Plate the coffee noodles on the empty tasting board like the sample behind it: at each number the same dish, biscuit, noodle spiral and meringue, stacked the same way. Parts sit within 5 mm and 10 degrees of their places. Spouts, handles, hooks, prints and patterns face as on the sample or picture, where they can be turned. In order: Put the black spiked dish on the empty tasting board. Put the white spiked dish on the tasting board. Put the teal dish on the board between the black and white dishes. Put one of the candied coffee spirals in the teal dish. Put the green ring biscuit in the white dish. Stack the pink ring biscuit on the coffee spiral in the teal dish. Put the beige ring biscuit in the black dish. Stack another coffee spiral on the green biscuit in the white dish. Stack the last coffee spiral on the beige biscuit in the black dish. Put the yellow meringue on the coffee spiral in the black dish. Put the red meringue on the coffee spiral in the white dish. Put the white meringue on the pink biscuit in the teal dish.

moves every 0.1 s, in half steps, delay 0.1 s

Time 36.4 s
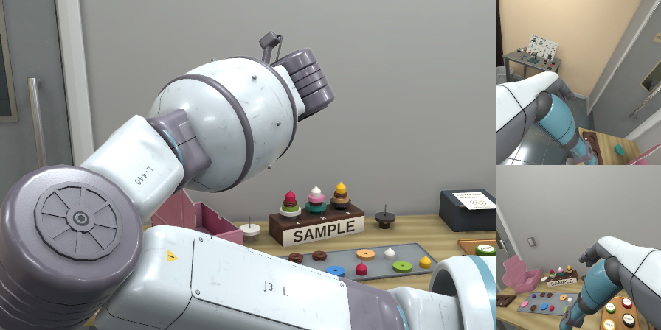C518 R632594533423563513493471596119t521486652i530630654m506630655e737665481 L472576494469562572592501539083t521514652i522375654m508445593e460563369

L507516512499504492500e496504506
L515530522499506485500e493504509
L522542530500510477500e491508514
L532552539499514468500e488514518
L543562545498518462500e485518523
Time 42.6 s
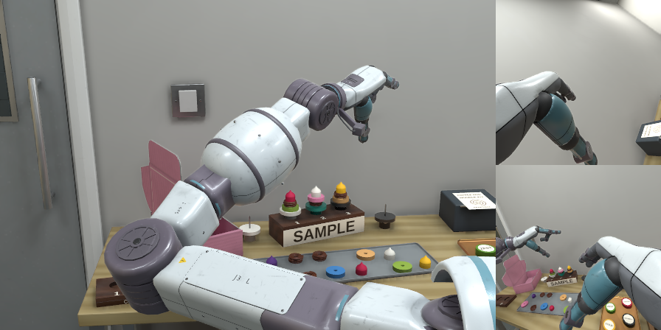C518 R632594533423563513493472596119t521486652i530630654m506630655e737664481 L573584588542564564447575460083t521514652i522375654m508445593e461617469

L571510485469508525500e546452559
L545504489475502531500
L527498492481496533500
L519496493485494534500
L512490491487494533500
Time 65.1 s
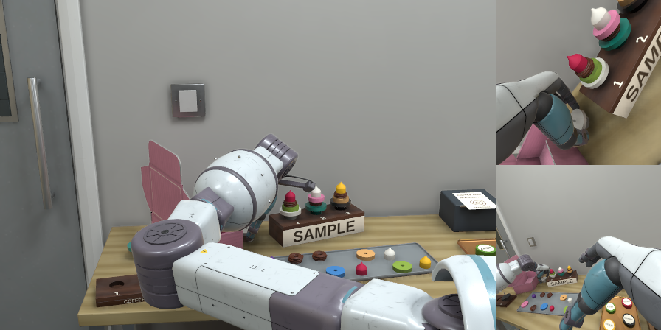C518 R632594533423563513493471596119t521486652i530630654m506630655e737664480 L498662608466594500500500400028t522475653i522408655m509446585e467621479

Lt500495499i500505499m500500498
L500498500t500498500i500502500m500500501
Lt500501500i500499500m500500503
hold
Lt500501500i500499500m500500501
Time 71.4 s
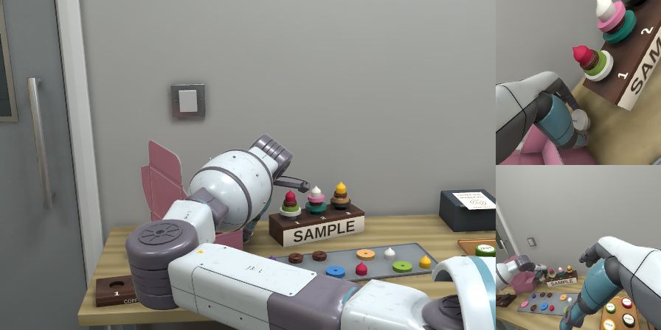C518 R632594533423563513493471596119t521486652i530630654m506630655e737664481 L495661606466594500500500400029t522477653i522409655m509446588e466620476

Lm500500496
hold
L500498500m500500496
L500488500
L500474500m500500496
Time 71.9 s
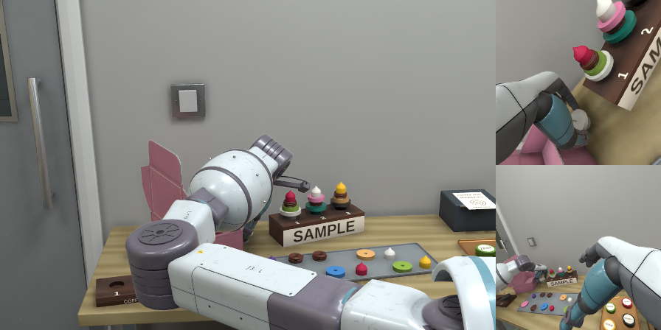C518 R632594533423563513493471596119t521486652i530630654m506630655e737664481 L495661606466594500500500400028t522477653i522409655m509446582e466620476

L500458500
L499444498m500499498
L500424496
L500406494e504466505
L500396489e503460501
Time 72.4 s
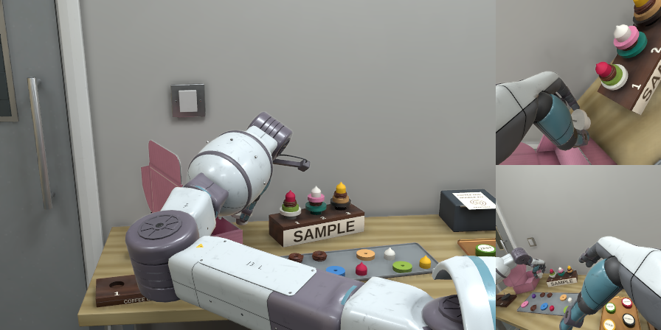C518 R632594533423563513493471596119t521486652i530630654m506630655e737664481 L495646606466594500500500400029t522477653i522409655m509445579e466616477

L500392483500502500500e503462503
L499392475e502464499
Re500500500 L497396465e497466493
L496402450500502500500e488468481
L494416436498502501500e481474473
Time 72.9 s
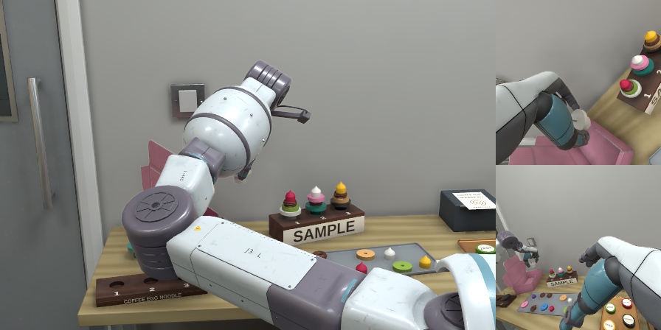C518 R632595533423563513493471596119t521486652i530630654m506630655e737664480 L494617599466594501499500400029t522477653i522409655m509445579e466606476

L493426421498502501500
L492448407498504501500
L488470395500504500500
L484488391500504500500
L473498392497504499500e455510412
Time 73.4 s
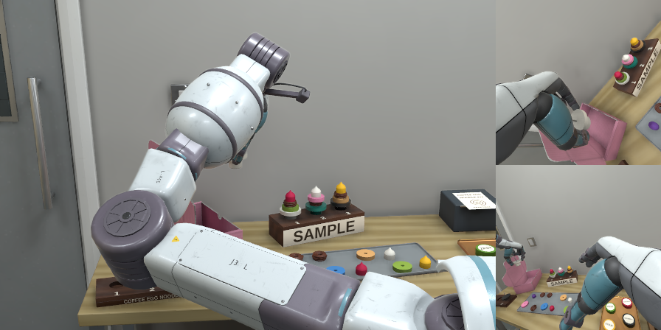C518 R632594533423563513493471596119t521486652i530630654m506630655e737665481 L492603575465594503495501400029t522477653i522409655m509445579e458603463

L462502397497504499500e458510407
L444500406497506499500e461516406
L428502419497506499500e468518405
L412502438497506499500
L399502455497504499500
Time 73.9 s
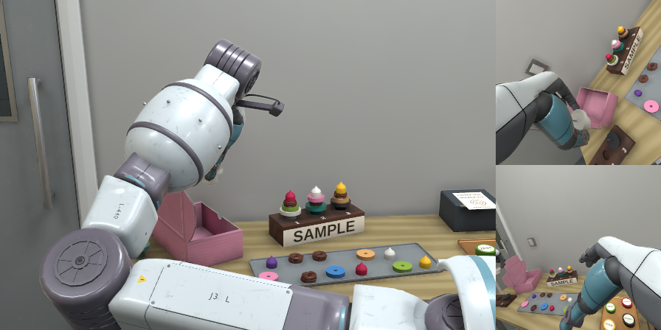C518 R632594533423563513493471596119t521486652i530630654m506630655e737665480 L478602550465594504490501401029t522477653i522409655m509445579e447607438

L393502473497504499500
L392504486499504498500
L394516492500504500500
L397532495500504500500
L408554495500504500500
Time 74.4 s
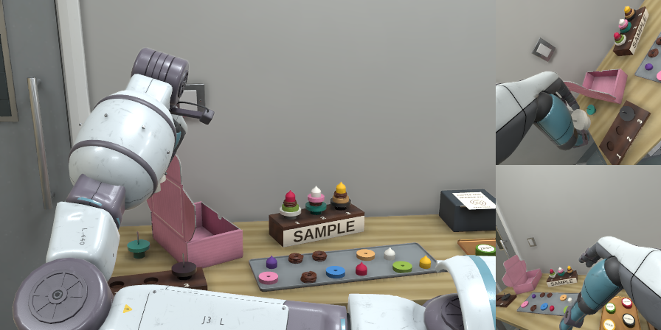C518 R632594533423563513493471596119t521486652i530630654m506630655e737664480 L452604544466594505486500401029t522477653i522409655m509445579e443610422

L421572496
L439588498501502502500
L454598498e495514455
L470604499e497514458
L480606499e498510462
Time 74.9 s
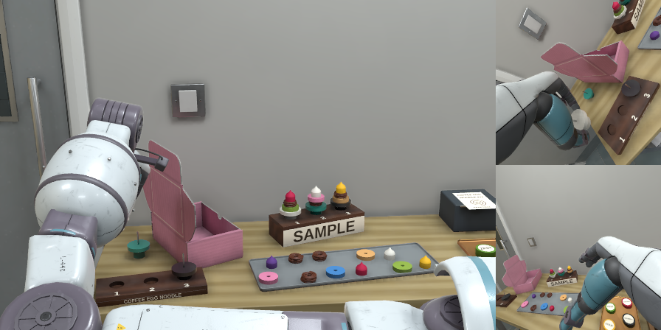C518 R632594533423563513493471596119t521486652i530630654m506630655e737665481 L431628543466594505484499401029t522477653i522409655m509445579e442613410

L489598498500502500500e500504466
L495586498e500504477
L500564500
L501542502
L500520500
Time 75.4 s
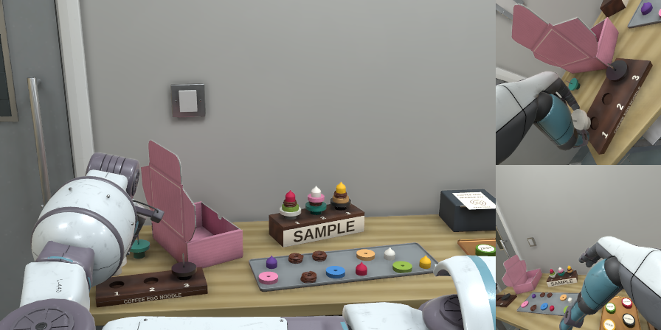C518 R632594533423563513493471596119t521486652i530630654m506630655e737664480 L429650543466594505483499402029t522477653i522409655m509445579e442614403

Lt499493500m500499500
L502498499
hold
hold
hold
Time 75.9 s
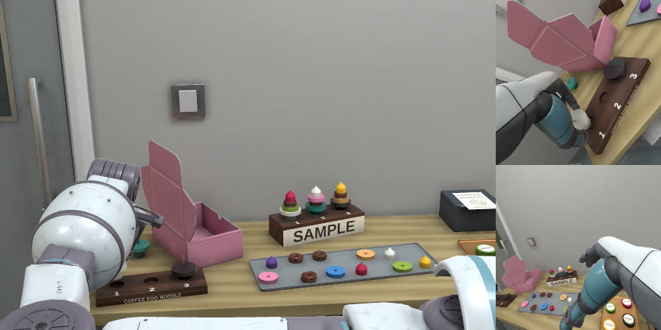C518 R632594533423563513493471596119t521486652i530630654m506630655e737664480 L429652543466594505483499402029t521477654i522409655m509444579e442614403

L501508502
L501516502
L499522503
L501522502502500499500
L500522500
L500520500
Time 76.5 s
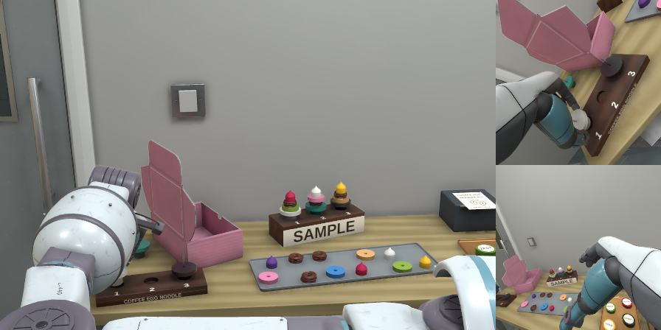C518 R632594533423563513493471596119t521486652i530630654m506630655e737664480 L429656543466594506483500402029t521477654i522409655m509444579e442614403

L500512500
Lt501493499
hold
hold
Lt500496500i500504500
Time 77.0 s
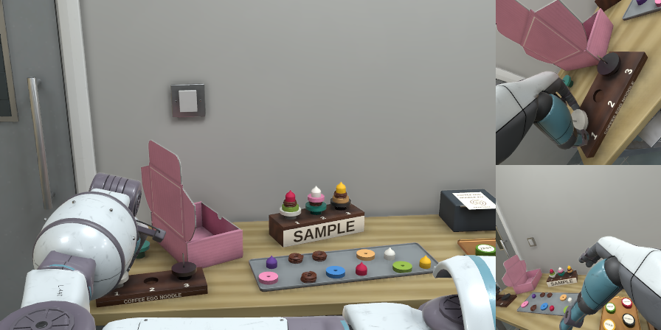C518 R632594533423563513493471596119t521486652i530630654m506630655e737664480 L429659543466594506483500402029t521477654i522410655m509444579e442614402

Lt499500500i500501500
Lt500501500i500499500
Lt500501500
Lt500501500i500499500
Lt500501500i500499500
Lt500505500i499495500m500500501
Lt501507500i500492500m500501506
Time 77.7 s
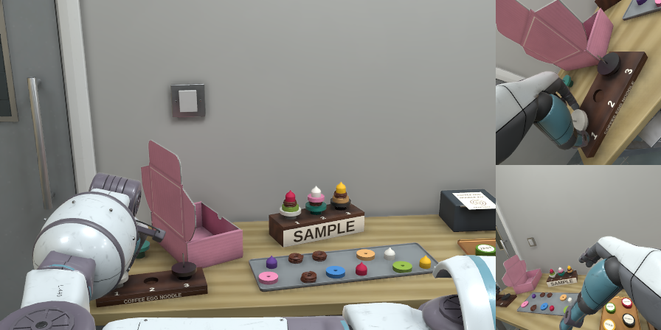C518 R632594533423563513493471596119t521486652i530630654m506630655e737664480 L429659543466594506483500402032t520479654i522407655m509444579e442614402

Lm500500507
Lm500500507
Lm500500507
Lm500501506
L500492500m500501505
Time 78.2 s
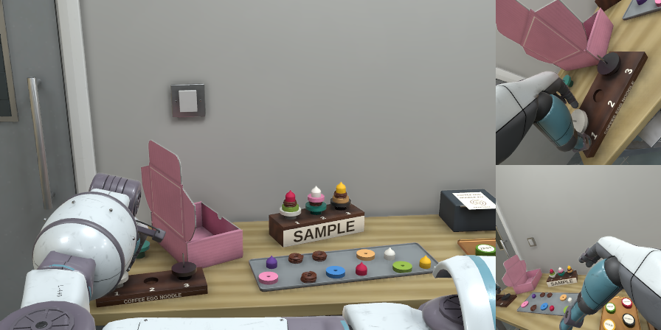C518 R632594533423563513493471596119t521486652i530630654m506630655e737664480 L429659543466594506483500402043t521485654i522400655m509445588e442614402

L500480500t500499500
L500460506
L501438515499498498500
L501434536499494492500t500504500i500496500
L503442568498488484500t500505500i500495500
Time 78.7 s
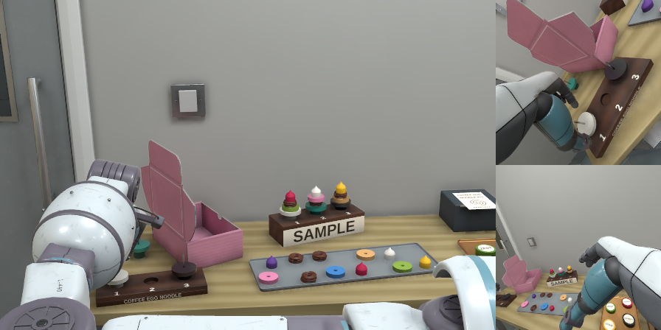C518 R632594533423563513493471596119t521486652i530630654m506630655e737664480 L429650545467594506483500401042t521485654i522400655m509446592e442614404

L501460592498484479500
L502482604498482477500
L501498607498482477500
L501504607500482477500e526492612
L501514598501482480500e527488597
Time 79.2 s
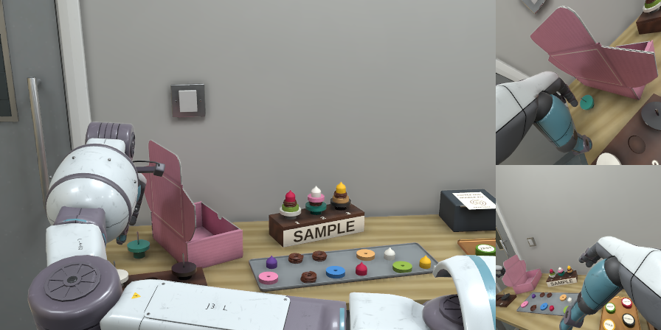C518 R632594533423563513493471596119t521486652i530630654m506630655e737664481 L430641565484599501496500400049t521490654i522395655m509446592e445613432

L501530581501484485500e528500577
L500540556500490489500e519506550
L497540527
L496526506503498501500
hold
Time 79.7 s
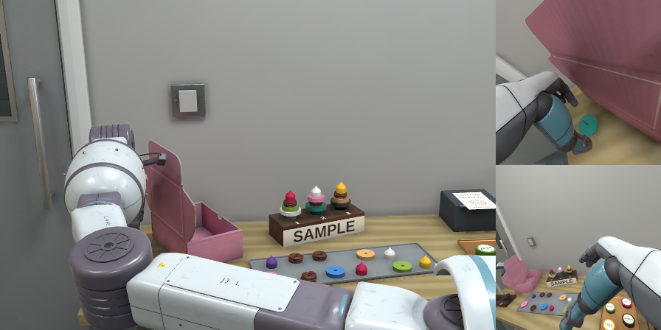C518 R632595534423563513493472596119t521486652i530630654m506630655e737664480 L431649586500600499508499400049t521490654i522395655m509446592e451612451

L502502499
hold
hold
hold
L499510498
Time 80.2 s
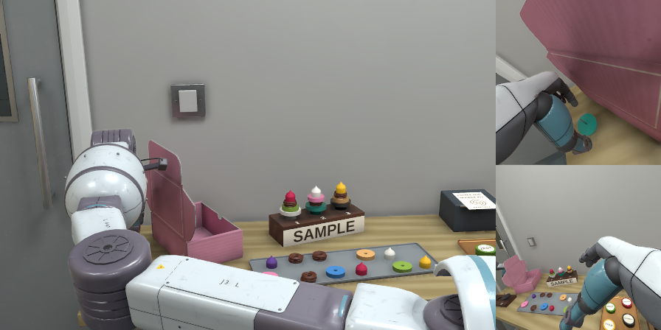C518 R632594533423563513493471596119t521486652i530630654m506630655e737664480 L431650586499600500509500400049t521490654i522395655m509446592e451613450

L499520498
L500530500
L500534500
L499534498
L499528498
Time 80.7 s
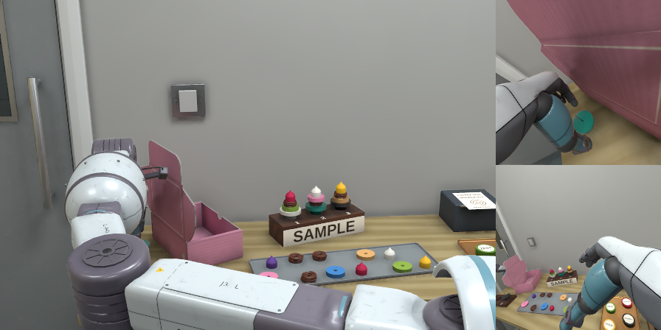C518 R632594533423563513493471596119t521486652i530630654m506630655e737664480 L431656586499600500508500400049t521490654i522395655m509446592e451614449

L500524500
L500518500
hold
L500502500
Lt500499500
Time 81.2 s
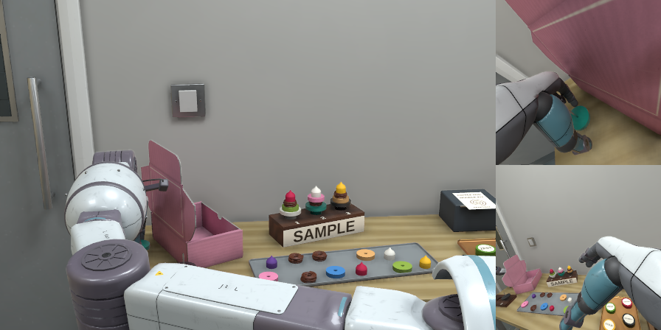C518 R632594533423563513493471596119t521486652i530630654m506630655e737664480 L431661586499600500509500400049t521490654i522395655m509446592e450616449

Lt500496500i500504500
hold
Lt500496500
Lt500497500i499504500
Lt500497500i500504500
Lt500497500i500505500
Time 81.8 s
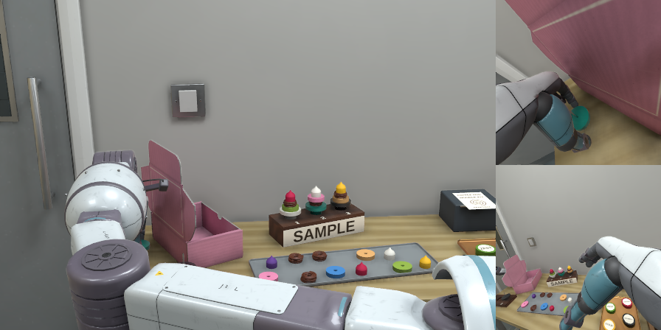C518 R632594533423563513493471596119t521486652i530630654m506630655e737664480 L431661586499600500509500400041t521485654i521400655m509446592e450616449

Lt500496500i500505500
Li500505500
Lt500496500i500506500
Lt500496500i501506500
Lt500496500i501506500
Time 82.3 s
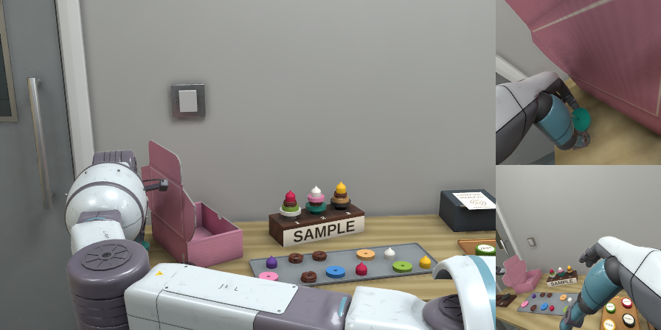C518 R632594533423563513493471596119t521486652i530630654m506630655e737664480 L431661586499600500509500400033t521480654i522408655m509446592e450616449

Lt500499499i500503499
Lt501495499i501506499m500500498
Lt501492499i501507499m500501496
hold
Lt500492499i500508499m500500496
Lm500500496
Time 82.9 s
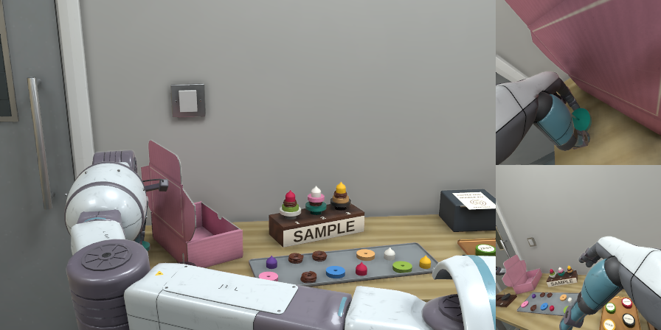C518 R632594533423563513493471596119t521486652i530630654m506630655e737664480 L431662586499600500509500400030t522479653i522410655m509446589e450616449

Li501508499m500500496
L500498500m500500496
L500490500
L500478500m500500496
L502468495
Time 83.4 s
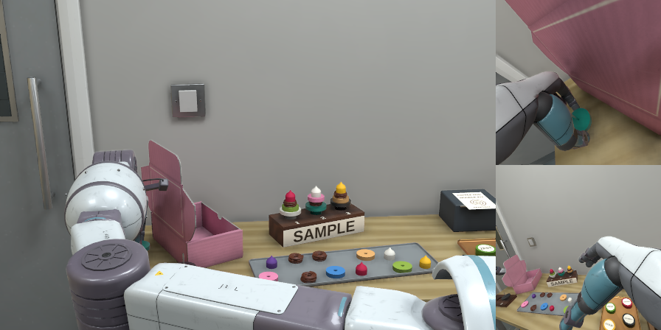C518 R632594533423563513493471596119t521486652i530630654m506630655e737664480 L431661586499600500509500400030t521479653i522410655m509446583e450616449

L506462487
L512462465499504498500m500499498
L520468441499508498500
L525478420500512500500
L529488409500512500500
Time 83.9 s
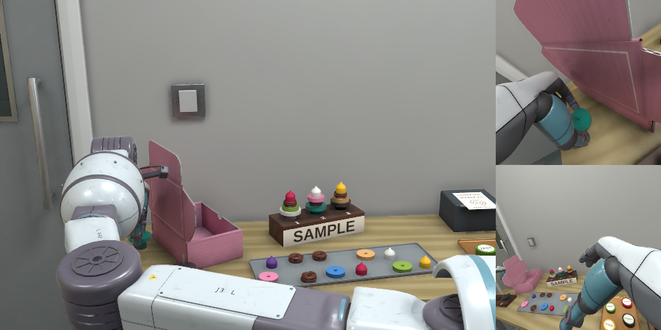C518 R632594534423563513493472596119t521486652i530630654m506630655e737664480 L434652579500600500506500400031t521479653i522410655m509445579e448614442

L531496407499512498500
L531500409499512498500
L527502419499512498500
L523504431499510496500
L518508452497506497500
